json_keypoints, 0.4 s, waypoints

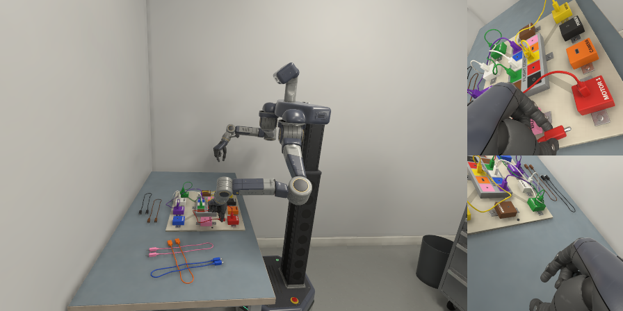R 359 -370 965, -8 11 -99, 82 57 0, 13, tips 15 27 124, 15 67 125, 6 44 74, -10 40 66, -21 39 60. L 401 273 870, -7 0 -100, -24 97 1, 2, tips 15 -33 124, 16 -57 126, 7 -45 64, -10 -43 57, -22 -42 52. Base. Camera 499 1340 1485, -13 -95 -27, -99 12 5
{"right": {"points": [368.2, -383.2, 1083.6, 345.4, -379.4, 964.7, 372.7, -360.2, 964.7], "thumb": [15.2, 26.9, 124.4], "index": [15.0, 67.0, 125.1], "middle": [6.4, 43.6, 74.4], "ring": [-9.7, 40.0, 65.8], "little": [-21.4, 38.8, 59.7]}, "left": {"points": [409.4, 273.7, 990.1, 398.6, 284.2, 870.5, 404.1, 262.4, 870.2], "thumb": [15.5, -33.4, 124.1], "index": [16.0, -57.0, 125.5], "middle": [6.6, -44.7, 63.7], "ring": [-9.7, -42.8, 56.8], "little": [-21.9, -41.5, 51.7]}, "base": [0.0, 0.0, 0.000]}

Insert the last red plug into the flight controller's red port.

{"right": {"points": [368.8, -383.4, 1083.2, 346.0, -379.6, 964.2, 373.2, -360.5, 964.3], "thumb": [15.4, 26.5, 124.1], "index": [14.9, 66.6, 125.1], "middle": [6.3, 42.9, 73.7], "ring": [-9.8, 40.0, 65.7], "little": [-21.1, 38.9, 59.2]}, "left": {"points": [418.8, 217.4, 1001.0, 428.2, 240.0, 883.1, 440.7, 224.4, 882.8], "thumb": [16.0, -41.9, 122.1], "index": [17.5, -47.5, 122.5], "middle": [6.6, -44.7, 64.6], "ring": [-9.7, -42.8, 57.5], "little": [-21.0, -40.7, 51.8]}, "base": [0.1, -0.1, 0.000]}
